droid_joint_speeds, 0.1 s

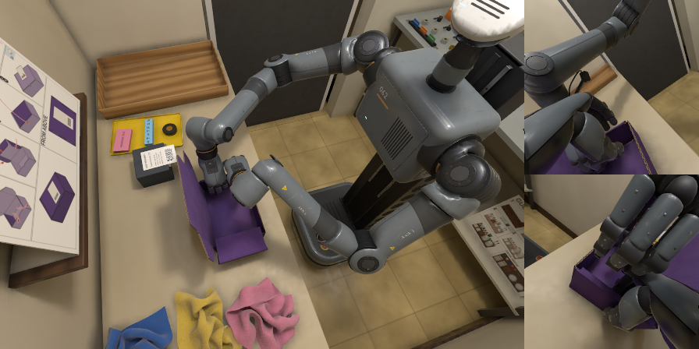R joints 53 39 -48 84 83 -77 -46, 604 -97 36, 0 -18 -98, 0 98 -18, 4, tips 17 40 122, 25 60 124, 6 60 123, -14 61 120. L joints 40 19 -29 101 67 -82 -30, 537 -54 115, 0 -15 -99, -6 99 -15, 31, tips 17 -23 124, 26 -70 125, 6 -71 125, -15 -71 121. Torso joints 607. Base. Camera 617 345 857, -17 -46 -87, -96 29 4

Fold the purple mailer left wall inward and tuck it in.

[0.01, -0.01, 0.00, -0.01, 0.00, 0.00, 0.00, 1.00, 0.000, 0.000, 0.000, 0.000, 0.000, 0.000, 0.000, 0.000, 0.000, 0.000, 0.000, 0.000, 0.02, -0.01, -0.01, -0.05, 0.01, 0.02, -0.02, 0.68, 0.000, 0.000, 0.000, 0.000, 0.000, 0.000, 0.000, 0.000, 0.000, 0.000, 0.000, 0.000, 0.000, 0.000, 0.000, 0.00]
